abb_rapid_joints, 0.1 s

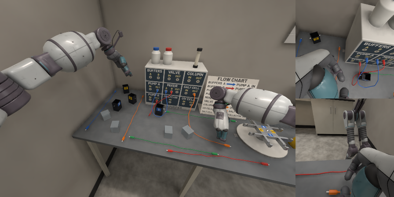R joints 97 62 -82 88 103 -111 -102, 577 -477 870, -19 -36 -91, -76 65 -10, 7, tips 24 39 133, 26 78 135, 8 54 92. L joints 116 29 -74 66 100 -84 55, 868 56 1136, -50 -53 -69, -82 2 58, 7, tips 24 -39 133, 26 -78 135, 9 -54 93. Torso joints 442. Base. Camera 222 -6 1414, 81 -6 -58, -7 -100 0
T_ROB_R: MoveAbsJ [96.7,61.8,-82.1,87.6,103.5,-110.6,-102.3], vmax, fine, tool0;
T_ROB_R: g_MoveTo 6.9;
T_ROB_R: Set_thumb [24.5,38.9,133.2];
T_ROB_R: Set_index [26.2,77.9,135.3];
T_ROB_R: Set_middle [8.4,54.5,92.5];
T_ROB_L: MoveAbsJ [115.8,29.1,-73.8,65.7,99.9,-83.9,55.2], vmax, fine, tool0;
T_ROB_L: g_MoveTo 7.1;
T_ROB_L: Set_thumb [23.8,-38.7,133.4];
T_ROB_L: Set_index [26.2,-77.9,135.1];
T_ROB_L: Set_middle [8.8,-54.5,92.5];
Set_torso [442.4];
Set_base [0.0,0.0,0.0];

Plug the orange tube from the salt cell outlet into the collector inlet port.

T_ROB_R: MoveAbsJ [99.0,60.8,-87.4,86.9,103.9,-110.6,-110.3], vmax, fine, tool0;
T_ROB_R: g_MoveTo 7.1;
T_ROB_R: Set_thumb [24.0,38.6,132.8];
T_ROB_R: Set_index [26.1,78.1,135.3];
T_ROB_R: Set_middle [8.9,54.5,93.1];
T_ROB_L: g_MoveTo 7.0;
T_ROB_L: Set_thumb [23.8,-38.8,133.4];
T_ROB_L: Set_index [26.3,-77.9,135.0];
T_ROB_L: Set_middle [8.8,-53.9,91.9];
Set_base [0.1,0.0,0.0];
